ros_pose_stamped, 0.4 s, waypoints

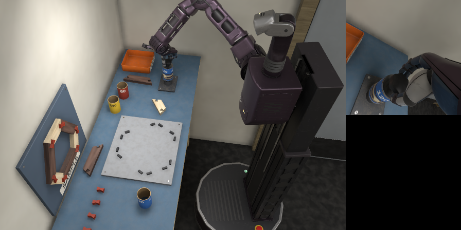R 404 -402 157, 0 0 -100, -54 -84 0, 43, tips 13 12 104, 20 67 106, 6 67 106, -8 34 55, -18 33 50. Base. Camera 432 794 1165, -3 -64 -77, -100 5 0
pose: {position: {x: 0.4040, y: -0.4019, z: 0.1566}, orientation: {x: 0.960, y: -0.279, z: -0.002, w: 0.000}}
gripper: {position: 0.0428}
thumb: {thumb_x: 0.0128, thumb_y: 0.0117, thumb_z: 0.1044}
index: {index_x: 0.0204, index_y: 0.0672, index_z: 0.1058}
middle: {middle_x: 0.0055, middle_y: 0.0670, middle_z: 0.1056}
ring: {ring_x: -0.0084, ring_y: 0.0340, ring_z: 0.0552}
little: {little_x: -0.0183, little_y: 0.0328, little_z: 0.0500}
base: {forward: 0.0000, left: 0.0000, turn_left: 0.000}

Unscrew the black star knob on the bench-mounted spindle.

pose: {position: {x: 0.4032, y: -0.4028, z: 0.1572}, orientation: {x: 0.964, y: -0.265, z: -0.002, w: 0.000}}
gripper: {position: 0.0319}
thumb: {thumb_x: 0.0127, thumb_y: 0.0167, thumb_z: 0.1044}
index: {index_x: 0.0204, index_y: 0.0612, index_z: 0.1048}
middle: {middle_x: 0.0055, middle_y: 0.0610, middle_z: 0.1046}
ring: {ring_x: -0.0085, ring_y: 0.0337, ring_z: 0.0549}
little: {little_x: -0.0179, little_y: 0.0328, little_z: 0.0494}
base: {forward: 0.0002, left: -0.0007, turn_left: 0.000}
